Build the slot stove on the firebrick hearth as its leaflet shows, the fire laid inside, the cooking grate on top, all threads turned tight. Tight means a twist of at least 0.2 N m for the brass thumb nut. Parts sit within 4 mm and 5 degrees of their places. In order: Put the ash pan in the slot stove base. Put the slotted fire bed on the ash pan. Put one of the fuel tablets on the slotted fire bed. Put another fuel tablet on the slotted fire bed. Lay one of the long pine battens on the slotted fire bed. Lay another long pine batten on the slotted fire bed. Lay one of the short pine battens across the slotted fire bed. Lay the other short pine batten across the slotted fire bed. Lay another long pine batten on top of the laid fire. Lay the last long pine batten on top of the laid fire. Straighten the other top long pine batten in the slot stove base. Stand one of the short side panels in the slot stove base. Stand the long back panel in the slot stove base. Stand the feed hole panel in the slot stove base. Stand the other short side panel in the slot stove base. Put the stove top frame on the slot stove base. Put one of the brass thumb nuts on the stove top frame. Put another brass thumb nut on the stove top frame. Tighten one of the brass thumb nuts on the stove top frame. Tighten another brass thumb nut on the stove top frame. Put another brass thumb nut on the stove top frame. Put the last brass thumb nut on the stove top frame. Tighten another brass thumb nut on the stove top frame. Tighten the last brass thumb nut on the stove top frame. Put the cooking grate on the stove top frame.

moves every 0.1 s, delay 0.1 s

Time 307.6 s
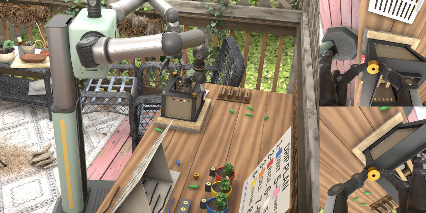C528 R547726714495599514448485584017t500483643i523588641m500518647r477583644e511636644 L523726780504599486593491464017t500519644i523416643m500484645r477422645e481631848

R498499502500521504500 L499498497500521496500
R498498502500518503500 L498498497500519496500
R498498502500518502500 L498498497500518496500t500469483i500504501
R498499501500518502500 L499498497500518496500
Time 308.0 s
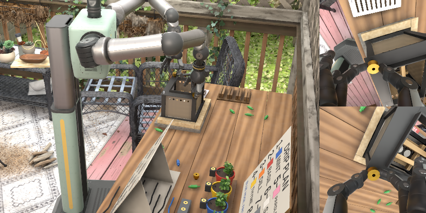C528 R546726715494599514477485596017t500483643i523588641m500518647r477583644e511635645 L523726780504599487578488439017t500519645i523419643m500485645r477422645e481631848

R498499501501518503500e501502502 L499498497500518497500
R498499502501518503500e500495504 L498498497500518497500
R498499502500518502500 L498498497500518496500
R498498502500518502500 L498498497500519496500
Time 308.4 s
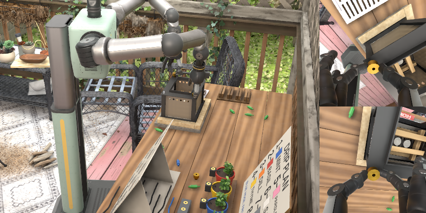C528 R546726714494599514504486599017t500483643i523588641m500518647r477583644e511635644 L523726780504599487559487420017t500519645i523422645m500484645r477422645e481631848

R499498501500518503500e501503502 L499498497500518497500
R499499501500518503500 L499498497500518497500
R499499502500518502500 L498498498500519496500
R499498502500518502500e500497503 L498498498500519497500
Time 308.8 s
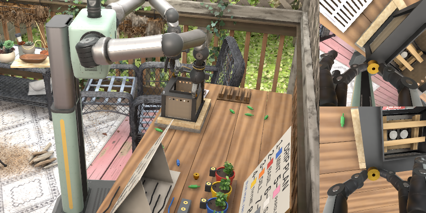C528 R546726715494599514531489594017t500483643i523588641m500518646r477583644e511636644 L523726780505599487535486407017t500519645i523422645m500484645r477422645e481631847

R499498501500515502500e499492503 L498498498499515498500
R499498501500510501500 L498498498499510498500
R499498501500508500500t500526488m500456470 L498498498499507498500
R499499501500507500500 L498499497499506499500
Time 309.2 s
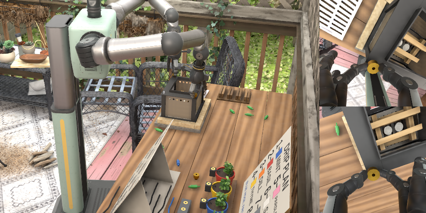C528 R546726715494599514552491585017t500483643i523588641m500517646r477583644e511635644 L523726780505599487512486402017t500519645i523422645m500484645r477422645e481630848

R499499501501506501500 L499499498499507499500
R499499501501506501500 L499498498500507499500
R499499499500499499500 L499499499500498500500
hold
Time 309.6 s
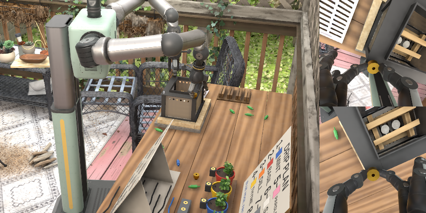C528 R546726715494599515559492580017t500482643i523588641m500517646r477583644e511636644 L523726780505599487504487401017t500519645i523422645m500484645r477422645e481630848

Li500500501m500540476
hold
hold
Rt500518492m500469483r500504498 L499499499500507499500
